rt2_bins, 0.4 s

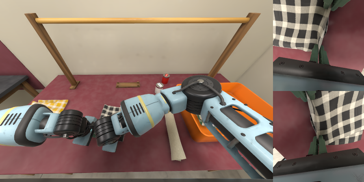R 354 101 816, 20 3 -98, 97 -15 19, 5. L 373 209 816, 17 -8 -98, -97 16 -18, 5. Base. Head 0 45. Camera 195 0 1314, 71 0 -70, 0 -100 0

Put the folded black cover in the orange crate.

0 134 127 152 129 136 127 250 134 128 153 130 135 126 255 128 128 128 128 128
